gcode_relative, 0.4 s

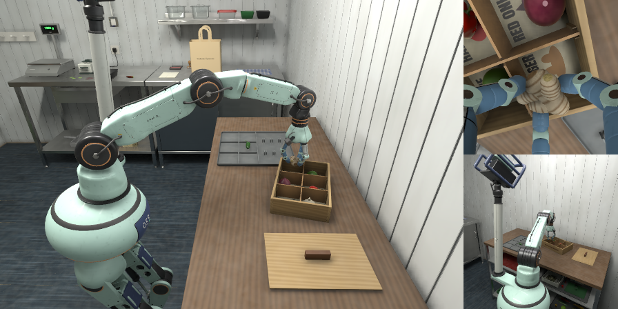R 646 184 95, 1 -1 -100, -42 91 -1, 34, tips 0 -24 146, 23 13 146, -22 13 146. Base. Camera 410 -804 673, -1 87 -49, 100 1 -1

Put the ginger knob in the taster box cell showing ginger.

G91 G1 X-1.0 Y0.5 Z-26.3 A0.0 B0.0 C0.0 S18.9
